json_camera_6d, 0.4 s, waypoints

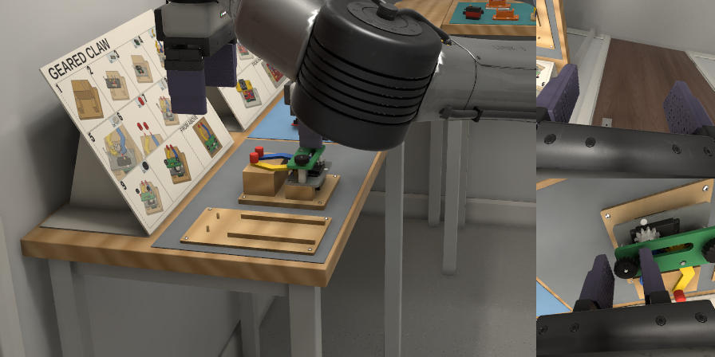R 79 -71 1518, 4 92 38, -35 37 -86, 31. L -71 -101 1011, 4 92 38, -28 38 -88, 94. Camera 605, -4 -92 -38
{"right": {"position": [0.079, -0.071, 1.518], "rotation": [0.934, 0.102, -0.342, -0.355, 0.367, -0.860], "gripper": 0.031}, "left": {"position": [-0.071, -0.101, 1.011], "rotation": [0.960, 0.068, -0.272, -0.277, 0.379, -0.883], "gripper": 0.094}}

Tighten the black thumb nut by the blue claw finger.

{"right": {"position": [0.079, -0.072, 1.518], "rotation": [0.905, -0.198, 0.376, 0.423, 0.332, -0.843], "gripper": 0.000}, "left": {"position": [-0.071, -0.102, 1.011], "rotation": [0.960, 0.068, -0.272, -0.277, 0.379, -0.883], "gripper": 0.094}}
